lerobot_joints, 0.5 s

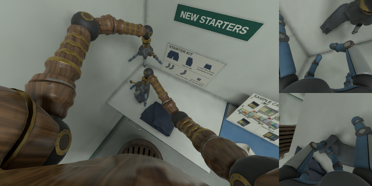R joints -4 30 -35 73 40 -101 85, 591 117 868, -29 27 -92, 67 -63 -40, 0, tips 0 -8 181, 116 0 177, -1 12 179, -116 0 177. L joints 15 97 -120 64 111 -66 46, 836 90 1074, 0 0 -100, -100 -6 0, 46, tips 0 32 179, 146 0 157, 0 -33 179, -146 0 158. Torso joints 506. Base. Head 10 58. Camera 107 13 1735, 52 9 -85, 18 -98 0
{"right_j1.pos": -3.5, "right_j2.pos": 29.9, "right_j3.pos": -35.2, "right_j4.pos": 73.3, "right_j5.pos": 40.2, "right_j6.pos": -100.9, "right_j7.pos": 84.7, "right_grip.pos": 0, "right_thumb_x.pos": 0.0, "right_thumb_y.pos": -7.6, "right_thumb_z.pos": 180.6, "right_index_x.pos": 115.5, "right_index_y.pos": 0.1, "right_index_z.pos": 177.1, "right_middle_x.pos": -0.6, "right_middle_y.pos": 11.7, "right_middle_z.pos": 179.5, "right_ring_x.pos": -115.8, "right_ring_y.pos": 0.0, "right_ring_z.pos": 177.3, "left_j1.pos": 15.0, "left_j2.pos": 96.5, "left_j3.pos": -120.4, "left_j4.pos": 63.9, "left_j5.pos": 110.5, "left_j6.pos": -66.1, "left_j7.pos": 46.2, "left_grip.pos": 23, "left_thumb_x.pos": 0.0, "left_thumb_y.pos": 32.4, "left_thumb_z.pos": 178.9, "left_index_x.pos": 146.1, "left_index_y.pos": 0.0, "left_index_z.pos": 157.5, "left_middle_x.pos": -0.4, "left_middle_y.pos": -32.8, "left_middle_z.pos": 179.1, "left_ring_x.pos": -146.0, "left_ring_y.pos": 0.0, "left_ring_z.pos": 157.6, "t1.pos": 505.8, "forward.pos": 0.0, "left.pos": 0.0, "turn_left.pos": 0.0, "pan.pos": 10.1, "tilt.pos": 58.1}

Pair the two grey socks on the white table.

{"right_j1.pos": -3.5, "right_j2.pos": 35.3, "right_j3.pos": -31.1, "right_j4.pos": 59.5, "right_j5.pos": 49.5, "right_j6.pos": -101.1, "right_j7.pos": 73.9, "right_grip.pos": 0, "right_thumb_x.pos": 0.0, "right_thumb_y.pos": 26.5, "right_thumb_z.pos": 155.6, "right_index_x.pos": 115.5, "right_index_y.pos": 0.0, "right_index_z.pos": 177.0, "right_middle_x.pos": 0.4, "right_middle_y.pos": -32.1, "right_middle_z.pos": 143.6, "right_ring_x.pos": -116.0, "right_ring_y.pos": 0.0, "right_ring_z.pos": 176.7, "left_j1.pos": 15.0, "left_j2.pos": 96.6, "left_j3.pos": -120.4, "left_j4.pos": 63.9, "left_j5.pos": 110.5, "left_j6.pos": -66.1, "left_j7.pos": 46.2, "left_grip.pos": 23, "left_thumb_x.pos": 0.0, "left_thumb_y.pos": 32.5, "left_thumb_z.pos": 179.2, "left_index_x.pos": 145.6, "left_index_y.pos": 0.0, "left_index_z.pos": 158.0, "left_middle_x.pos": -0.4, "left_middle_y.pos": -32.9, "left_middle_z.pos": 178.7, "left_ring_x.pos": -146.4, "left_ring_y.pos": 0.0, "left_ring_z.pos": 157.5, "t1.pos": 505.8, "forward.pos": -0.1, "left.pos": 0.1, "turn_left.pos": 0.0, "pan.pos": 9.9, "tilt.pos": 58.1}
